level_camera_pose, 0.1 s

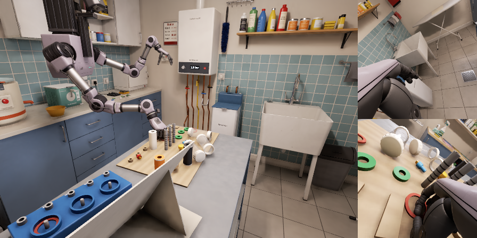R -102 491 1026, 1 100 0, 75 0 -66, 0, tips 16 37 108, 21 52 109, 5 44 68, -11 40 60, -27 38 55. L -127 73 1724, 0 100 0, -100 0 0, 96, tips 15 12 123, 26 -105 124, 5 -106 125, -16 -106 122, -40 -102 103. Base. Camera 496, 0 33 94, 100 -1 0
R475623507501600500575500434000t500500500i500500500m500500500r500500500l500500500 L468518681500600500400500500096t500500500i500500500m500500500r500500500l500500500 B500500500

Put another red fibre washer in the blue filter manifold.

Rt501505498i500497498m500500497r500501498l500501498
